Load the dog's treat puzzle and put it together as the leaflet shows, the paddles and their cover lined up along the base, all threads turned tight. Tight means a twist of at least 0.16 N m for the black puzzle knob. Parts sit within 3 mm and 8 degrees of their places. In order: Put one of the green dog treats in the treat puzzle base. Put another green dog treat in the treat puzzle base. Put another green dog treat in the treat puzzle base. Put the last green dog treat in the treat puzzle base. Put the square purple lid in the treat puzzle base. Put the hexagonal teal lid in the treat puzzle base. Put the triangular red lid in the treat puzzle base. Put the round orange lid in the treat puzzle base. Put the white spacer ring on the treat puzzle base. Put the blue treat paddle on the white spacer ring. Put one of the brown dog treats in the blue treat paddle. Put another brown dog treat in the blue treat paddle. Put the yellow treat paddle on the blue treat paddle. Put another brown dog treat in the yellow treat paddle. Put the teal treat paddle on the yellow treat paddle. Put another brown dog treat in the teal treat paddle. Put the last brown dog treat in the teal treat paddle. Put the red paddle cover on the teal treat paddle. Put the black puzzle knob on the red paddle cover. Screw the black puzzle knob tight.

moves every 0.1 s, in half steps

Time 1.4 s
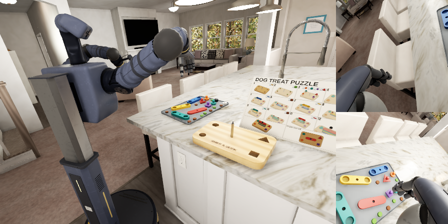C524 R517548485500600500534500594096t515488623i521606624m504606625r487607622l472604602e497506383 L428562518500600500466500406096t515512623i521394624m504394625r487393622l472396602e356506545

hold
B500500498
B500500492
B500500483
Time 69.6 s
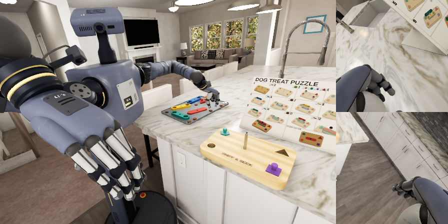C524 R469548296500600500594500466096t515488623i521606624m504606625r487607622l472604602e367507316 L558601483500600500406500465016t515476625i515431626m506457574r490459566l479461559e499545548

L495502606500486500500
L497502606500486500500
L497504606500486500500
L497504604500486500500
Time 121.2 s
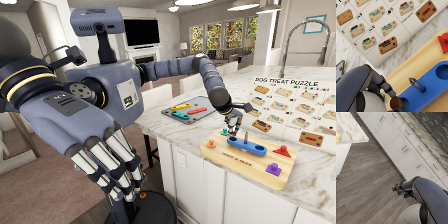C524 R469548295500600500594500466096t515488623i521606624m504606625r487607622l472604602e367507316 L561603400500600500423500436010t515471624i515436626m506456569r490459562l479460556e537534461

hold
hold
hold
L500502500
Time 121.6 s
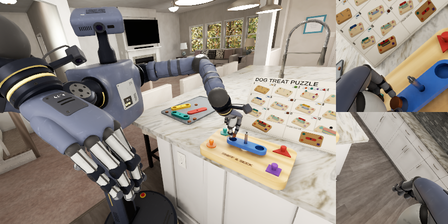C524 R468548296500600500594500466096t515488623i521606624m504606625r487607622l472604602e367507316 L561603400500600500423500436010t515471624i515436626m506456569r490459562l479460556e537534461

L500508502
L500518502
L500518502t500498500i501502500
L502510502t500501500i500501500
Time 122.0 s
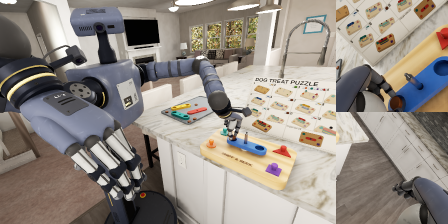C524 R469548296500600500594500466096t515488623i521606624m504606625r487607622l472604602e367507316 L561606400500600500423500436010t515471625i515436626m506456569r490459562l479460556e537536461

L502504500t500502500i500498500
L500502500t500503500i499497500
Lt500503500i500495500
Lt500503500i500495500m500500501r500500501l500500501
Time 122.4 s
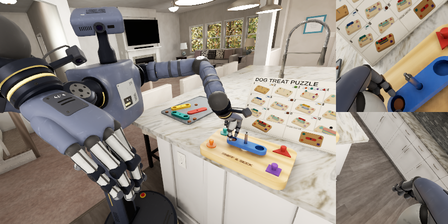C524 R469548296500600500594500466096t515488623i521606624m504606625r487607622l472604602e367507316 L561607400500600500423500436015t515475625i515432626m506456569r490459562l479460556e537537461

Li500497500m500500502r500500502l500500502
Lr500501503
L502492506m500500502r500500502l500500502
L503482514m500500502r500500502
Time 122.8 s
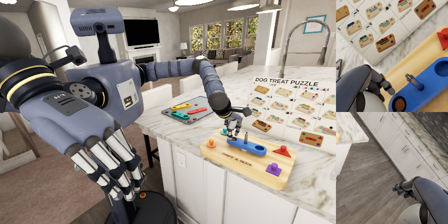C524 R469548295500600500594500466096t515488623i521606624m504606625r487607622l472604602e367507316 L561606401500600500423500436018t514476625i515430626m506457571r490459564l478460558e537536461

L506476532i500501500m500500502r500500502
L510478559m500500502l501500501
L516484583e505482578
L519490602e500480592
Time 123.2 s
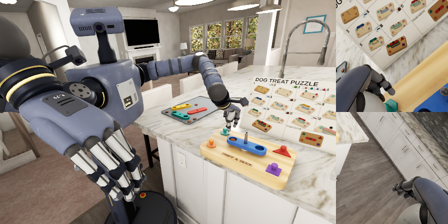C524 R469548295500600500594500466096t515488623i521606624m504606625r487607622l472604602e367507316 L564601415500600500423500436017t514476625i515430626m506457573r490459566l479460559e538533473

L521494610500498500500e493484602
L523498612e487490605
L523500612
L521502610
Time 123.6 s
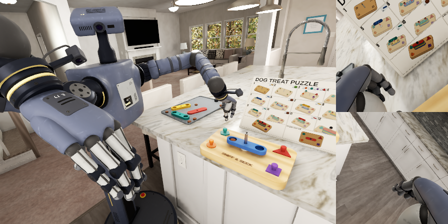C524 R469548296500600500594500466096t515488623i521606624m504606625r487607622l472604602e367507316 L569601439500600499424500435017t514476625i515430626m506457574r490459566l479460559e536530496

L521504610
L523504612502498500500e462500594
L523506612e458502585
L521508610e452506585
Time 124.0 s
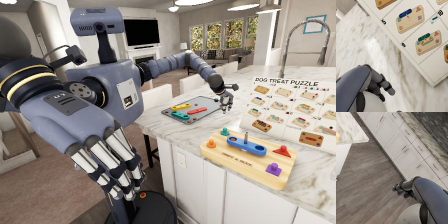C524 R469548296500600500594500466096t515488623i521606624m504606625r487607622l472604602e367507316 L574602463500600500424500435017t514476625i515430626m506457574r490459566l479460559e528531517

L521508610e449508579
L523508610500498500500
L523508610
L523510610
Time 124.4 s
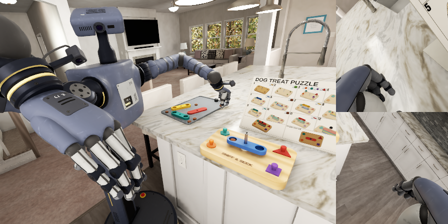C524 R469548296500600500594500466096t515488623i521606624m504606625r487607622l472604602e367507316 L579604487499600500425500434017t514476625i515430626m506457574r490459566l479460559e516534533

L521510610
L521510610
L521512610500498498500e451512539
L521514610e458506529
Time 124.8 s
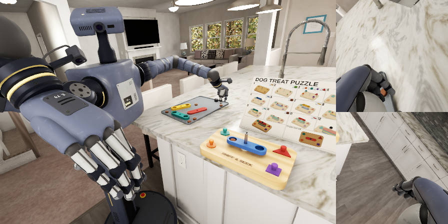C524 R469548296500600500594500466096t515488623i521606624m504606625r487607622l472604602e367507316 L584607511500600500425500434017t514476625i515430626m506457574r490459566l479460559e505538543

L521516604
L518516593
L513516573
L511516551
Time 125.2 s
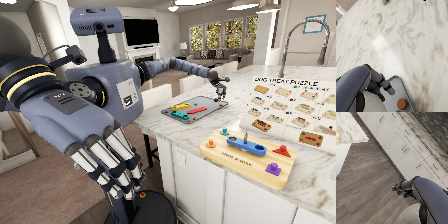C524 R469548296500600500594500466096t515488623i521606624m504606625r487607622l472604602e367507316 L588610530500600500425500434017t514476625i515430626m506457574r490459566l479460559e499540548

L506512528
L501504512
L500500502
hold
hold
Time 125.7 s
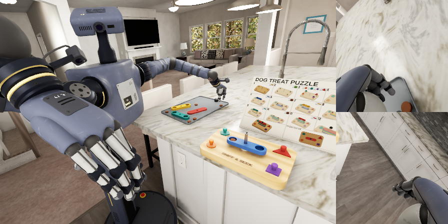C524 R469548296500600500594500466096t515488623i521606624m504606625r487607622l472604602e367507316 L588612532500600500425500434017t514476625i515430626m506457574r490459566l479460559e498540548

L500514500
L500528500
L500536498
L500538498
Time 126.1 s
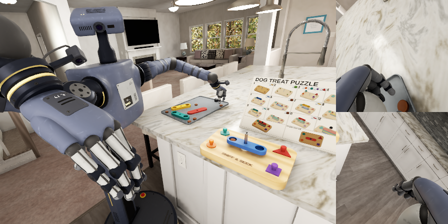C524 R469548296500600500594500466096t515488623i521606624m504606625r487607622l472604602e367507316 L588617532500600500425500434017t514476625i515430626m506457574r490459566l479460559e500541547

L498534500
L500524500t501495500i500506500
L500514500t501494500i500507500
Li500507500
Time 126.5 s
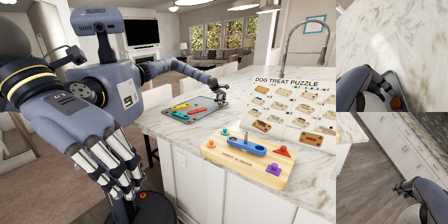C524 R469548296500600500594500466096t515488623i521606624m504606625r487607622l472604602e367507316 L588622532500600500425500434012t515473625i515434626m506457574r490459566l479460559e501541546

Lt500495500i500506500
Lt500497499i501506498r500500499
L500502500t500496499m500500498r500500497l500500498
Lm500500497
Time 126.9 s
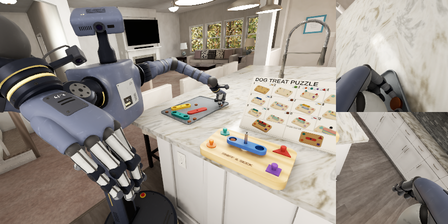C524 R469548296500600500594500466096t515488623i521606624m504606625r487607622l472604602e367507316 L588622532500600500425500434010t515472625i515437626m506457573r490459565l479460559e501541546

Li500503499r500500497l500500497
Lm500500497
L500494498
L498484496
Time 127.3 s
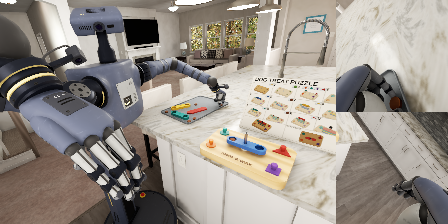C524 R469548296500600500594500466096t515488623i521606624m504606625r487607622l472604602e367507316 L588622532500600500425500434010t515472625i515437625m507457570r490460563l479460556e501541546

L493472485
L488464467500502500500
L482460447500504500500
L475456426500506500500
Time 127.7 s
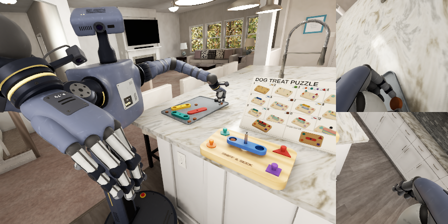C524 R469548296500600500594500466096t515488623i521606624m504606625r487607622l472604602e367507316 L585615525500600500424500435010t515472625i515437625m507457569r490460562l479460556e499541547

L474456414500506500500
L474456408500506502500
L475460402500508502500
L477462400500508500500e534478474
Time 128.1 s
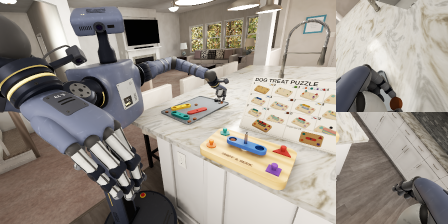C524 R469548296500600500594500466096t515488623i521606624m504606625r487607622l472604602e367507316 L579605505500600500421500439010t515472625i515437625m507457569r490460562l479460556e502539545

L479464400500508500500
L481462400500508502500
L481466398500508502500
L485468399500506502500
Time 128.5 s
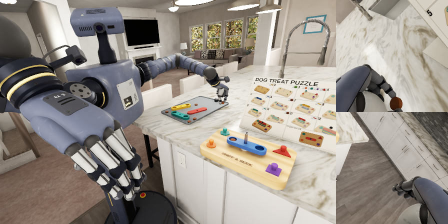C524 R469548296500600500594500466096t515488623i521606624m504606625r487607622l472604602e367507316 L575597484501600500418501443010t515472625i515437625m507457569r490460562l479460556e512534537

L487470397500506502500
L491472397500508500500e552472435
L493474395500508500500e551470429
L495474395498508500500e547474423
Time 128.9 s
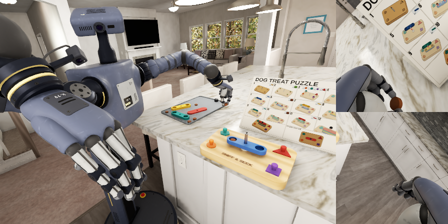C524 R469548296500600500594500466096t515488623i521606624m504606625r487607622l472604602e367507316 L572591461500600501415501448010t515472625i515437625m507457569r490460562l479460556e524529523

L497476396498508500500
L499478394500508500500
L501480394500508502500
L505484394500508500500e530486408
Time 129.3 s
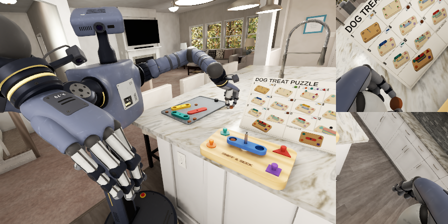C524 R469548296500600500594500466096t515488623i521606624m504606625r487607622l472604602e367507316 L572586438500600500412500453010t515472625i515437625m507457569r490460562l479460556e532525504

L509486394498508500500e525488403
L511490393498508500500e519492403
L511496393500508500500
L515500395500508498500
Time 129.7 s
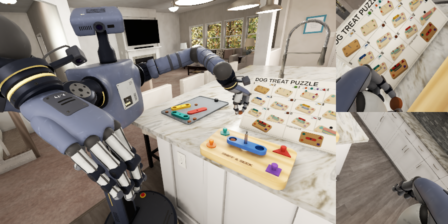C524 R469548296500600500594500466096t515488623i521606624m504606625r487607622l472604602e367507316 L574584414500600500409500458010t515472625i515437625m507457569r490460562l479460556e537524482

L519508395498508498500
L521516397498508500500
L521532403500508500500e490522405
L522546413500508498500
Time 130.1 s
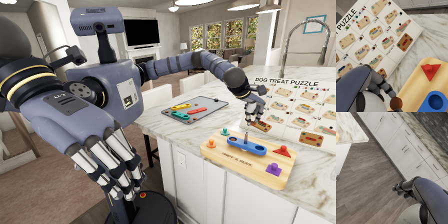C524 R469548296500600500594500466096t515488623i521606624m504606625r487607622l472604602e367507316 L578588392499600500407499463010t515472625i515437625m507457569r490460562l479460556e536528461

L519556433
L513562457498502498500
L507554478
L504540494
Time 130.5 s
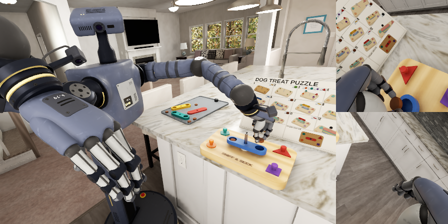C524 R469548295500600500594500466096t515488623i521606624m504606625r487607622l472604602e367507316 L581600381500600500406500466010t515472625i515437625m507457569r490460562l479460556e533537449

L502524500
hold
hold
hold
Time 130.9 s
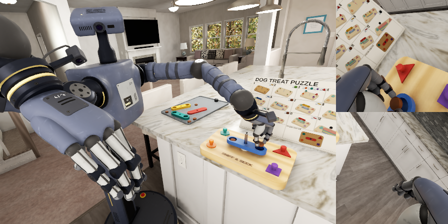C524 R469548296500600500594500466096t515488623i521606624m504606625r487607622l472604602e367507316 L581603381500600500406500466010t515472625i515437625m507457569r490460562l479460556e533539448

hold
hold
hold
L500500502
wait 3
L500510502
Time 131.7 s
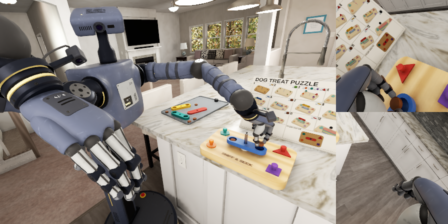C524 R469548296500600500594500466096t515488623i521606624m504606625r487607622l472604602e367507316 L581604381500600500406500466010t515472625i515437625m507457569r490460562l479460556e533538448

L498520502t500497499i500502500r500500499
L498518500t500499500i500501500
Lt500501500i500499500r500500501
Lt500503500i500498499r500500501
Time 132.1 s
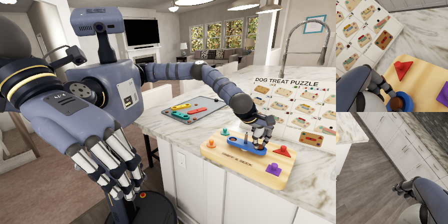C524 R469548296500600500594500466096t515488623i521606624m504606625r487607622l472604602e367507316 L581607381500600500406500466012t515473625i515436626m507457569r490460562l479460556e533540448

Lt500504500i500497500
Lt500505500i500495500
Lt500503500m500500502r500500501l500500502
Lt500501500i500497500r500500502
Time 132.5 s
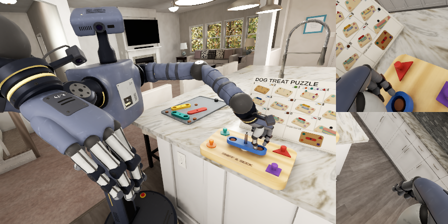C524 R469548296500600500594500466096t515488623i521606624m504606625r487607622l472604602e367507316 L581606381500600500406500466018t515477625i515431626m507457570r490460563l479460557e533540448

L500498500m500500502
L500484502m500500502r500500502l500500502
L500466502t501502500i500497500m500500502e500472506
L500446504t501511500i500488500m500500502
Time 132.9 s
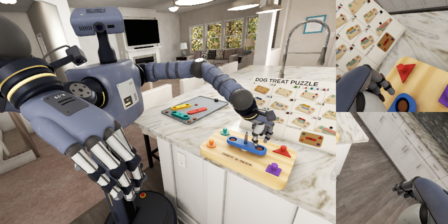C524 R469548296500600500594500466096t515488623i521606624m504606625r487607622l472604602e367507316 L581602381500600500406500466020t515478625i515429626m507457573r490460566l478460559e533538449

L497432510t500519500i500480500m500500502
L494432530t500525500i500475500
L492440556498502500500t500519500i500481500
L488452583t500511499
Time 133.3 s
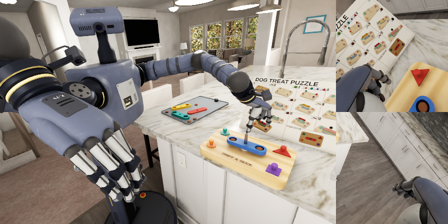C524 R468548295500600500594500466096t515488623i521606624m504606625r487607622l472604602e367507316 L579588389501600499406501466059t515504625i515401626m507457574r490460566l478460559e535529457

L483466601496500500500e511466611
L479478609496500500500e504476617
L477488611498502500500e496484618
L475496611498502500500e488492617
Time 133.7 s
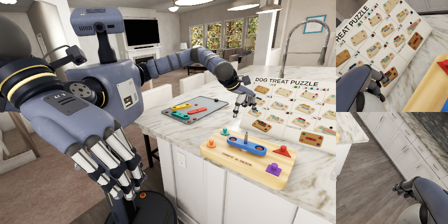C524 R469548296500600500594500466096t515488623i521606624m504606625r487607622l472604602e367507316 L575583413502600496406501467061t515505624i515400626m507457574r490460566l478460559e537524482

L473502610498500500500e480498615
L469506610498500502500e472506614
L469508608496500500500e464512612
L467510608e454512613
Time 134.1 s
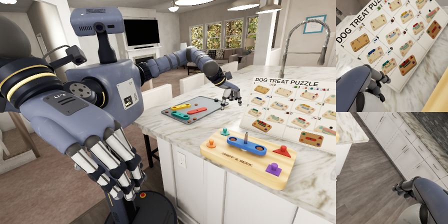C524 R469548296500600500594500466096t515488623i521606624m504606625r487607622l472604602e367507316 L569585437503600493405501467061t515505624i515400626m507457574r490460566l478460559e531525508

L463512606498502500500e447518607
L461514604498502500500e437524606
L461516604496500500500e425530603
L459518603496500500500e413534598
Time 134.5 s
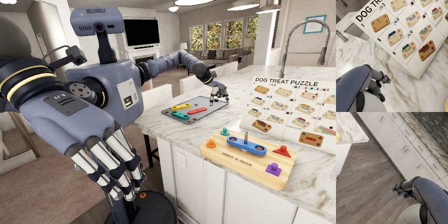C524 R469548296500600500594500466096t515488623i521606624m504606625r487607622l472604602e367507316 L560588459504599490405500468061t515505624i515400626m507457574r490460566l478460559e517530531

L455518603
L453520601498500500500
L451522599496502500500
L451522599496502500500
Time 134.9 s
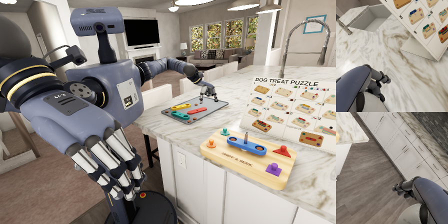C524 R469548296500600500594500466096t515488623i521606624m504606625r487607622l472604602e367507316 L550592481504599488405500469061t515505624i515400626m507457574r490460566l478460559e493540551

L449522599496500500500
L445524597
L446524595498500498500e341546515
L444524592496500498500e338542497
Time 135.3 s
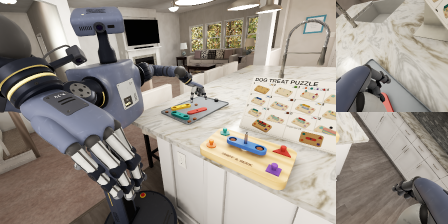C524 R469548296500600500594500466096t515488623i521606624m504606625r487607622l472604602e367507316 L539597502505599485405500469061t515505624i515400626m507457574r490460566l478460559e459551559

L442526592496500500500e345530482
L440528592496500500500e352514470
L438528590e364504461
L436530588498502498500e383470458
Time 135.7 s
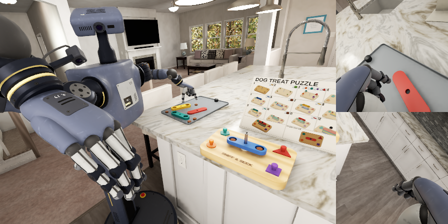C524 R468548296500600500594500466096t515488623i521606624m504606625r487607622l472604602e367507316 L526603522506598483405500470061t515505624i515400626m507457574r490460566l478460559e427555553

L438532586496502498500e408430464
L443530576e439406476
L450528565498500500500e467406482
L463524550e489424489
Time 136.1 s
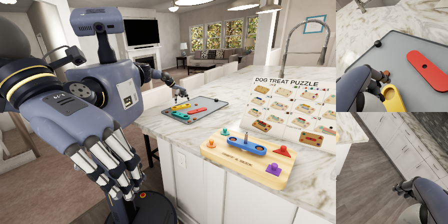C524 R468548296500600500594500466096t515488623i521606624m504606625r487607622l472604602e367507316 L514610538506598481404500470061t515505624i515401626m507457574r490460566l478460559e413537547

L476518532e504442496
L489510515e508466501
L496506504
hold
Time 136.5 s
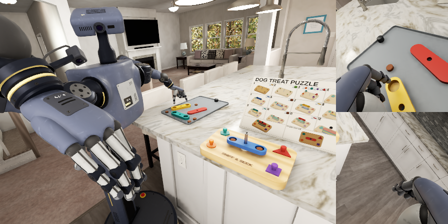C524 R469548296500600500594500466096t515488623i521606624m504606625r487607622l472604602e367507316 L511612541506598481404500471061t515505624i515401626m507457574r490460566l478460559e413529547

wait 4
L500500498
hold
hold
hold
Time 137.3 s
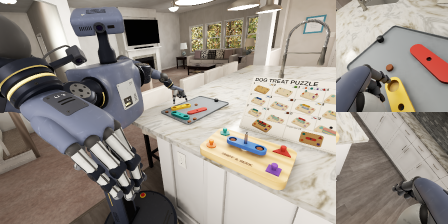C524 R469548296500600500594500466096t515488623i521606624m504606625r487607622l472604602e367507316 L511612540506598481404500470061t515505624i515401626m507457574r490460566l478460559e413530547

L500520498e510504507
L500540498e519506513
L502544500e519512513
L502536500t500495500i500501500e517508511
